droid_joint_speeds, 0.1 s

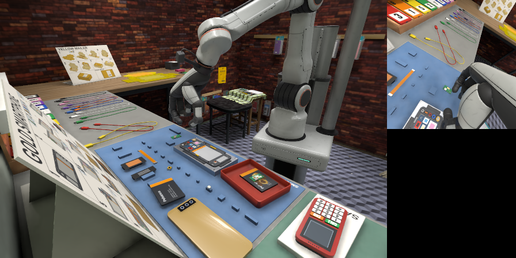R joints 22 -1 114 -47 71 78, 484 -247 57, 18 18 -97, -25 -94 -22, 29, tips 23 30 159, 24 98 157, 9 62 105, -14 57 94, -30 55 85. Torso joints 369. Base. Camera 1014 154 344, -75 -52 -41, -57 82 -1

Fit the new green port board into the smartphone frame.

[0.01, 0.02, 0.05, -0.18, -0.03, 0.13, 0.89, 0.012, 0.050, 0.000, 0.000, 0.000, 0.000, 0.000, 0.000, 0.000, 0.000, 0.000, 0.000, 0.000, 0.000, 0.000, 0.000, 0.000, 0.000, 0.00]
